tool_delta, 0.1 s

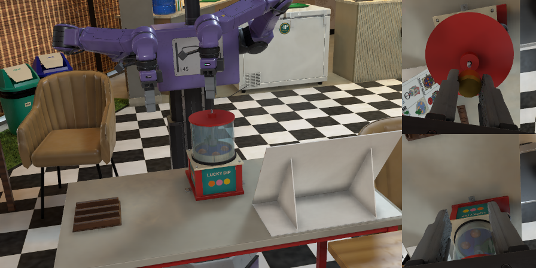R -190 447 1439, -1 100 -1, -18 0 98, 48. L 11 424 1465, 0 100 0, 16 0 99, 28. Base. Camera 770, -2 36 93, 100 5 0

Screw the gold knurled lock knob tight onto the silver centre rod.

R500500500 L500500503500500500472 B500500500
